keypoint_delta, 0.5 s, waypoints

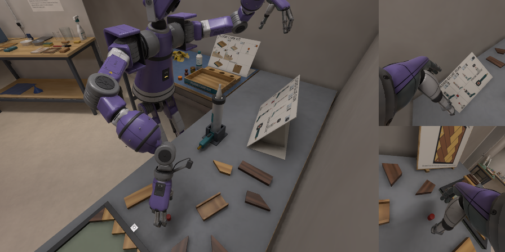R -100 645 263, 0 100 0, -23 0 -97, 76, tips 15 1 124, 23 92 125, 6 92 125, -10 40 66. L 379 212 893, 0 100 0, -74 0 68, 96, tips 15 12 123, 21 -106 124, 4 -106 125, -13 -107 122. Base. Camera 1546, -2 67 74, 100 3 0

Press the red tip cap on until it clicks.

R500510500499500493503499507t500506500i500494500m500494500r500500499 L500500500 B500500500
